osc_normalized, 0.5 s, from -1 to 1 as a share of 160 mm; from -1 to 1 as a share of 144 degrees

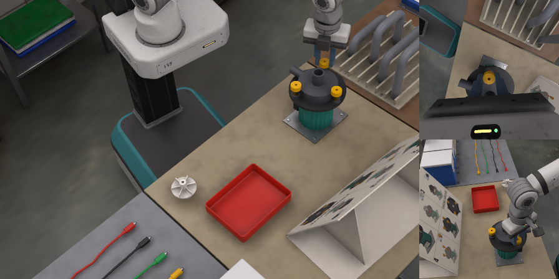R 609 226 170, 0 0 -100, 78 63 0, 26. Camera 1514 -575 1368, -56 27 -78, 53 84 -9

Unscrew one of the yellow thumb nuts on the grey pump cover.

[0.003, -0.002, 0.001, 0.002, 0.002, 0.334, 0.25]
